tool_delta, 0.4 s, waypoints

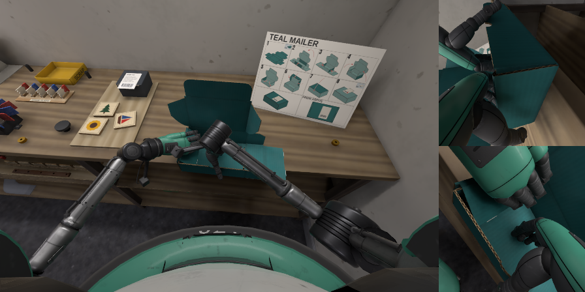R -10 544 294, 19 95 -26, -22 30 93, 91, tips 14 -8 124, 21 99 125, 4 98 125, -13 99 122, -27 98 106. L -119 532 386, 13 61 78, -99 6 13, 56, tips 15 -13 124, 21 -88 125, 4 -80 125, -13 -81 121, -28 -82 110. Base. Head -1 55. Camera 1437, 0 82 57, 100 0 0

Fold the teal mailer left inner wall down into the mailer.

R499500509504499500493t500505500i501497500m500500501r500500500l500501500 L505501500498522502497t500500500i500506500m501500500r500500500l500500500 B500500500
